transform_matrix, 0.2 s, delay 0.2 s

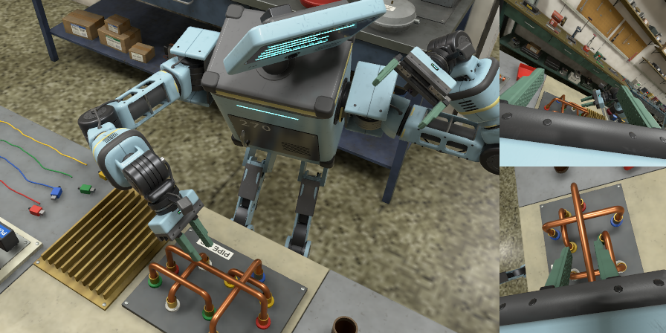R 589 -9 167, 12 58 -81, 98 -21 -1, 34. L 324 318 462, 94 -35 -7, -29 -86 42, 110. Base. Camera 1163 300 1064, -67 -23 -71, -34 94 1
right matrix: 0.169 0.979 0.116 0.589 0.790 -0.205 0.578 -0.009 0.590 -0.006 -0.808 0.167; gripper: 0.034
left matrix: 0.206 -0.286 0.936 0.324 0.376 -0.860 -0.345 0.318 0.904 0.423 -0.069 0.462; gripper: 0.110
base: 0.000 0.000 0.000

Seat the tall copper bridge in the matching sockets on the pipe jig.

right matrix: 0.168 0.979 0.114 0.583 0.790 -0.203 0.578 -0.038 0.589 -0.007 -0.808 0.205
left matrix: 0.206 -0.286 0.936 0.324 0.376 -0.860 -0.345 0.317 0.904 0.423 -0.070 0.462
